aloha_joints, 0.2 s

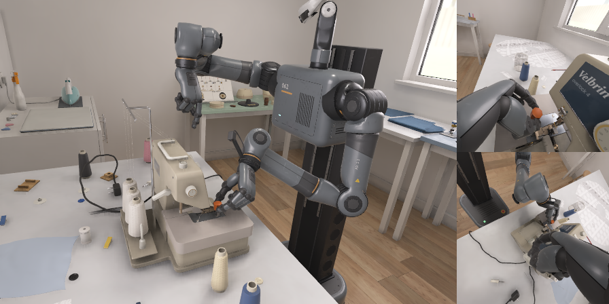R joints 84 52 -53 108 98 -101 -30, 520 -89 1068, 22 -52 -83, -16 82 -55, 0, tips 35 77 95, 30 110 121, 6 40 65, -13 38 60. L joints 2 14 -37 122 -37 -100 133, 509 171 868, 71 -16 -69, -7 -99 15, 6, tips 16 -31 123, 25 -62 125, 6 -45 64, -14 -43 56. Torso joints 588. Base. Camera 849 767 1312, -47 -79 -38, -87 49 6
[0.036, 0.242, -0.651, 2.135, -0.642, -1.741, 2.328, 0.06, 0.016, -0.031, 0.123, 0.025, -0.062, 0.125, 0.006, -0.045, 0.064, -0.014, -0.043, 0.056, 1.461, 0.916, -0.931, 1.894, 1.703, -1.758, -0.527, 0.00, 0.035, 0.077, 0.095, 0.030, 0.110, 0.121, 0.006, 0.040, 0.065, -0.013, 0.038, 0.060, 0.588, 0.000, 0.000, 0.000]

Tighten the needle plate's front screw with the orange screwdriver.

[0.088, 0.174, -0.664, 2.051, -0.712, -1.849, 2.418, 0.00, 0.019, -0.043, 0.120, 0.024, -0.052, 0.121, 0.006, -0.045, 0.064, -0.014, -0.043, 0.056, 1.461, 0.916, -0.930, 1.894, 1.704, -1.758, -0.526, 0.00, 0.035, 0.077, 0.094, 0.029, 0.110, 0.121, 0.006, 0.040, 0.065, -0.013, 0.038, 0.060, 0.588, 0.000, 0.000, 0.000]
